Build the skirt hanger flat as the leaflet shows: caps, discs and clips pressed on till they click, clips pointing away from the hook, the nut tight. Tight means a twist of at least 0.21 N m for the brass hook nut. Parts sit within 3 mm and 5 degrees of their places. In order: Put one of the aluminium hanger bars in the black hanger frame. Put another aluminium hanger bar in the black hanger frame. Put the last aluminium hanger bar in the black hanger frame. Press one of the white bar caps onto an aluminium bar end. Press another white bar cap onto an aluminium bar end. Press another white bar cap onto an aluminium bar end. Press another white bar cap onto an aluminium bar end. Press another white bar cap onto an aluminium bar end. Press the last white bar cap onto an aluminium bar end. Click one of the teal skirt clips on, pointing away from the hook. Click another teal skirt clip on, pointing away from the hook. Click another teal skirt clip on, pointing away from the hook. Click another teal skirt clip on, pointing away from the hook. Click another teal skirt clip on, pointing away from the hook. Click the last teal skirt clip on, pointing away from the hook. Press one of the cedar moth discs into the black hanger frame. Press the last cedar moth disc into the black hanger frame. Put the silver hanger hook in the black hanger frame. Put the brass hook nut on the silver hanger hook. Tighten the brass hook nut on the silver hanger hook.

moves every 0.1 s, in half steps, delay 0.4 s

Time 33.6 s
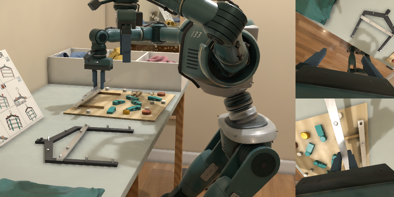C515 R455622754501600501403500524019e518566793 L489558578501600500489500599110e549530542

R510500385498496501500
R511500382498496501500e438504432
R511500382500496500500e440504426
R509498383500496500500e441502417
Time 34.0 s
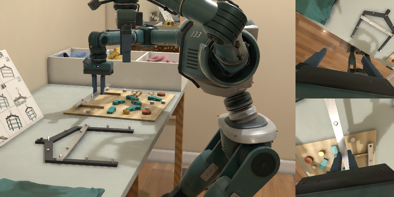C515 R457622727501600501402501521019e506569784 L489558578501600500489500599110e549530542

R510500385500496500500
R509498383498496501500
R510498385498496501500
R509498383498496501500
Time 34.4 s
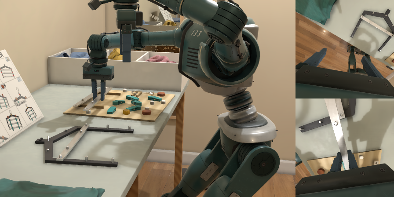C515 R459622702501600500402501519019e493570770 L489558578501600500489500599110e549530542

R509498383500496500500
R509500383500496500500
R509500383e488492394
R510498385498498501500
